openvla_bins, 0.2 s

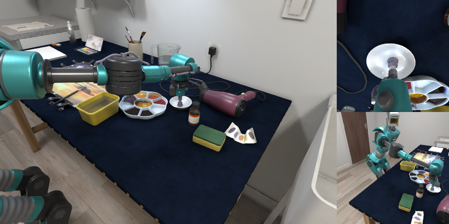R 50 -29 834, 3 80 60, -16 60 -78, 0. Camera 454, 3 -82 -57

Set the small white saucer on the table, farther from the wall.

128 131 130 129 129 127 0
